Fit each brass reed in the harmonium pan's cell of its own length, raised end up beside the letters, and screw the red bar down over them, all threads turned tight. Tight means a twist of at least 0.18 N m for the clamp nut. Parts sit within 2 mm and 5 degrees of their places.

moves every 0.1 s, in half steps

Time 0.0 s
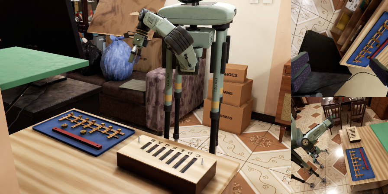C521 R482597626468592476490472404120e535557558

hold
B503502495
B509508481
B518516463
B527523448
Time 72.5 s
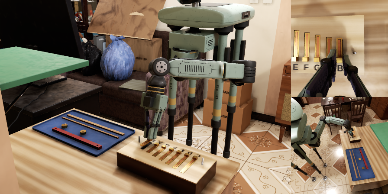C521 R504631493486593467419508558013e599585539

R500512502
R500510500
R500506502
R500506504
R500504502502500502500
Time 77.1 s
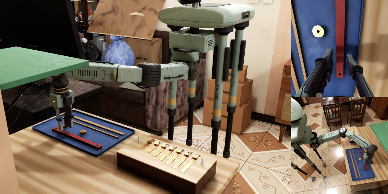C521 R413642538500600500442500419029e503587538

R517500487
R530500478
R542502469
R545504464e546500476
R543506466e545496480
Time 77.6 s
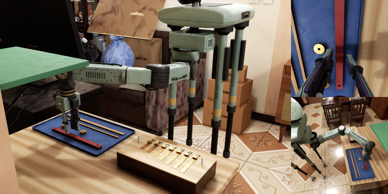C521 R423643530500600500442500419029e512587533

R532516477
R517528489
R506528496
R502518498
R500508500
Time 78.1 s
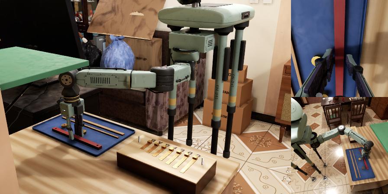C521 R426648528500600500442500419029e516589530

hold
hold
R500500500500500500471
hold
hold
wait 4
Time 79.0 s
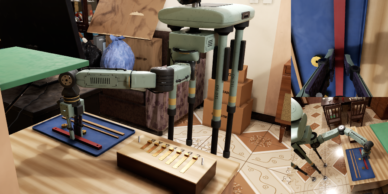C521 R426648528500600500442500419020e516590530

hold
hold
hold
hold
hold
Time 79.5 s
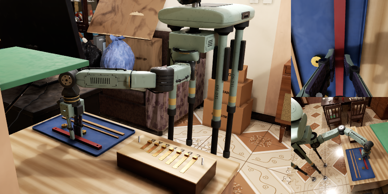C521 R426648528500600500442500419019e516590530

R500484500
R502466498
R515448491498500502500
R533436481494500504500e542460493
R550436470485500511500
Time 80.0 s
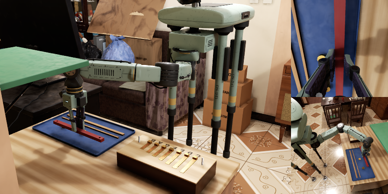C521 R431637525498600496442495419019e521584530

R563444463477500518500
R569450458472500520500
R571454456473500518500e610468493
R577460456481500514500e604474500
R584464451489500509500e603484504
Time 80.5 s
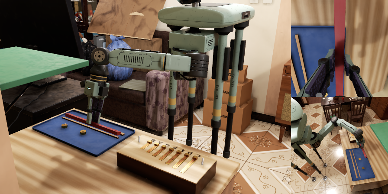C521 R450624514482595475444469423019e548576527

R590476449e595496506
R590484449e587502509
R594492448e585508511
R594498448e583514513
R594500446e580514518
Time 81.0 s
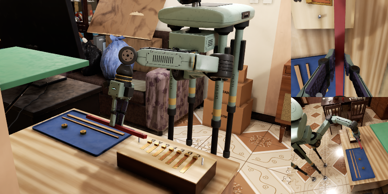C521 R475621501481595474445468423019e573577530

R594500446500498498500e574514520
R594500448502498498500e568512523
R594500448506500496500e558512521
R592502450513500489500e533506513
R589502453523500482500e506498504
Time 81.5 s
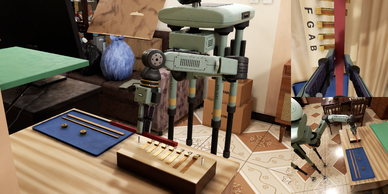C521 R500622487486597481443476421019e589580535

R583502457528500478500
R581500457528500478500
R575504460521500482500
R564510467511500489500
R542516479506498494500e504500502
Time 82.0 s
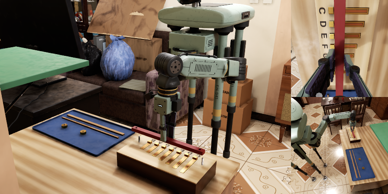C521 R519623477499600500442500419019e587581534

R519518490
R506510498
hold
R500500500
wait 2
R500504498
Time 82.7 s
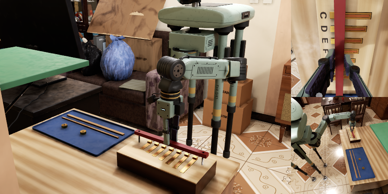C521 R520625476500600500442500418019e587581534

R500508498
R500510500
R498510500
R500510500
R500510500
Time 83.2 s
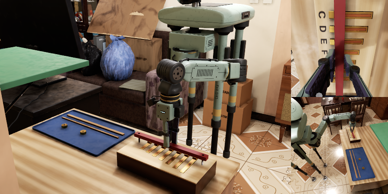C521 R520628476500600500442500418019e588582534

hold
hold
hold
R500506500
R500516500
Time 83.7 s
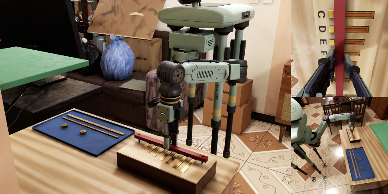C521 R520629476500600500442500418019e588583534

R500520500
R500518500
R500514500
R500510500
hold
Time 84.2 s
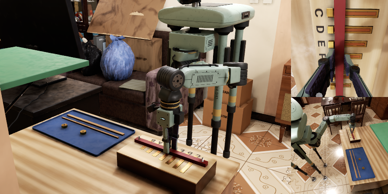C521 R520633476500600500442500418019e588585533

hold
hold
R500500500500500500510
R500500500500500500509
hold
hold
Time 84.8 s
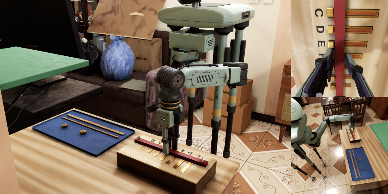C521 R520633476500600500442500418028e588585533

R500492500
R500476500
R491456507496502500500e496474504
R475440518492502503500e497462508
R453444534482502505514
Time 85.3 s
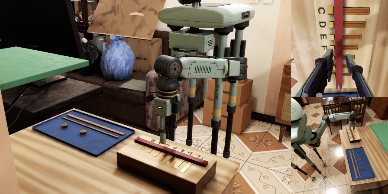C521 R517623478499600496442496419028e588580534

R428472550471502510500
R410492559465504515500
R407500564467504517500e506492506
R407500564479504514500e486490495
R405500568493506511500e463492485
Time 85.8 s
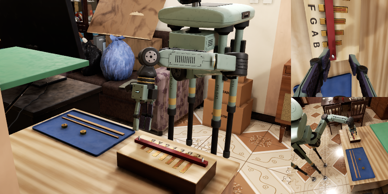C521 R493621495487595471441470425043e589577536

R407504566501506508500e448496478
R407510566505506508500e440498477
R409516565504506506500e436500477
R407522568504506506500e432506477
R409526565504506506500e430508479
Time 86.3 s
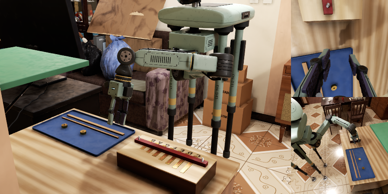C521 R469625512481595475439469428043e572576530

R411528565504506506500e428510482
R411530565508506501500e416512483
R415532563515506493500e399510488
R415534563523506482500e379514494
R415534565526506474500e364514505
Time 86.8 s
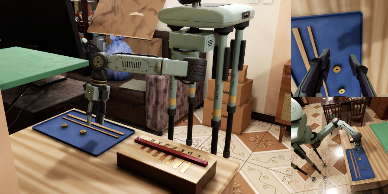C521 R445634529487599489433483428043e546579526

R421532563524504474500
R430532554517502481500
R453532536509502489500
R476528520
R493520507
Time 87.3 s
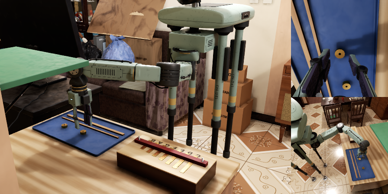C521 R432642539500600500431501428043e522584529

hold
hold
hold
R500508498
R500520498
R500530498
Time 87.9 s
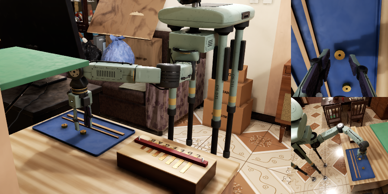C521 R432644539500600500431500428042e522586529

R500532498500500500493e500508498
R500524500
R500514500
R500508500
hold
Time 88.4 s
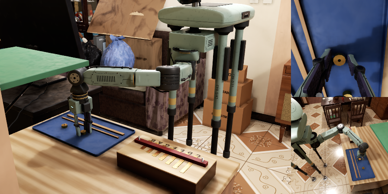C521 R432650539500600500431500428036e522588529

hold
R500500500500500500465
hold
hold
hold
hold
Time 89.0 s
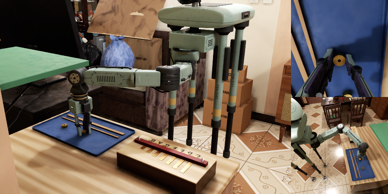C521 R432650539500600500431500428026e522588529

hold
hold
hold
hold
hold
R500482500
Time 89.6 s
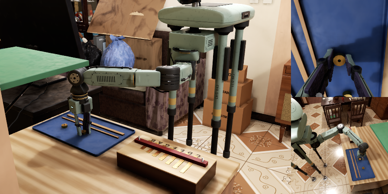C521 R432650539500600500431500428025e522588529

R502464498500498500500
R519450486498496502500
R540444473494494506500
R563448457489488515500e593464487
R578456444484480521500e621468486
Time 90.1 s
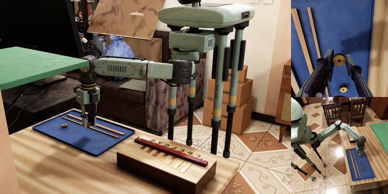C521 R442637532492599493437490423025e533581527

R585464439482474524500e632474493
R584464441484472523500e627482502
R585464439485472519500e617484511
R585464439489472513500e600488516
R587466439494470506500e586486521
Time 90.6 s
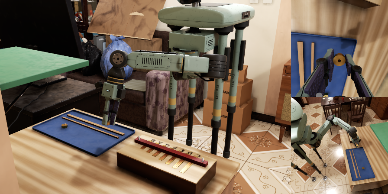C521 R465627516479595476461470413025e565577528

R587468439500470502500e574486522
R589474439502470500500e566490523
R589480439500470500500e564496523
R591486439500472500500e562498525
R591490439500472500500e560498527
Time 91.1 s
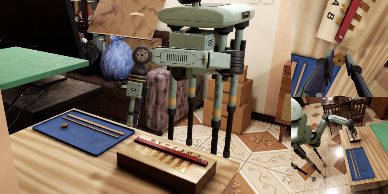C521 R489621500485595472486470406025e585575535

R591496439500470500500e554502526
R593498436500470500500e550504526
R593500436500470502500e548506526
R591500437500470502500e542506525
R591500439506472500500e530504518
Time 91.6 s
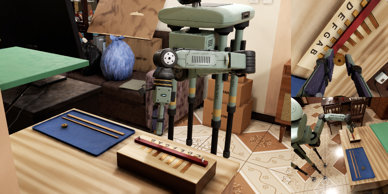C521 R513621483491595470513471405025e598576541

R592502441514472497500e517502511
R594502440522470496500e502502500
R592500441528470496500e485504489
R590500441530474496500e474504482
R588502443528478496500e468506476
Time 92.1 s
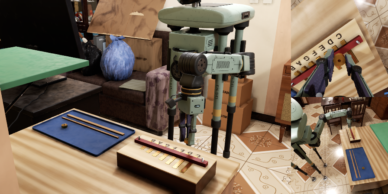C521 R538621467499600492537493407025e597578541

R578504448520486496500e470506478
R565510457512492497500e479508486
R542516473e489508489
R519518486e500508496
R504512496500500500500
